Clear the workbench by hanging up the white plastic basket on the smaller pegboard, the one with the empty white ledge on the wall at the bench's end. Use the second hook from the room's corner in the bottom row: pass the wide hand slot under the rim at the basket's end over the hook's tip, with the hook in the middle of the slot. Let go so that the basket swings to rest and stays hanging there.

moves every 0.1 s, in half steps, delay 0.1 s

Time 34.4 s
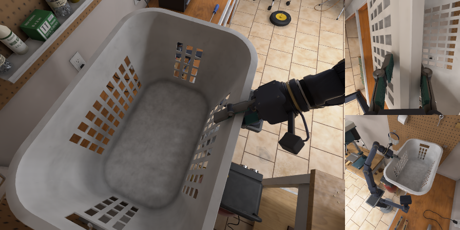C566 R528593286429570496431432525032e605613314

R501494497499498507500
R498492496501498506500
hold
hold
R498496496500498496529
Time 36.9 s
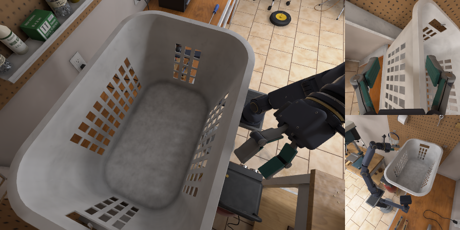C566 R537581258433550445429434525080e610610321

R556486477490490503500e548510488
R546492484492494502500e545516474
R528496492e527512479
Re509504491
hold
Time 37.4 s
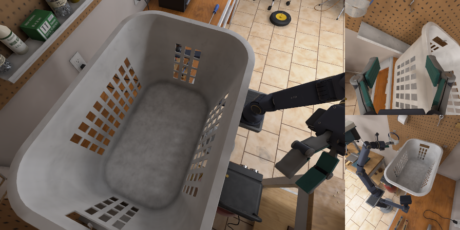C566 R550578253437543436429434525080e621612319

R500500500
hold
hold
hold
hold
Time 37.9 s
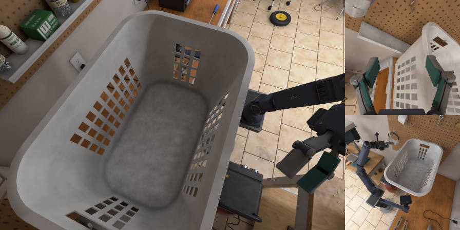C566 R551578253437543436429434525080e621612319

hold
hold
hold
hold
hold
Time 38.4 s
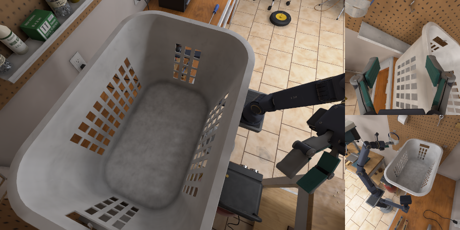C566 R551578253437543436429434525080e621612319

done
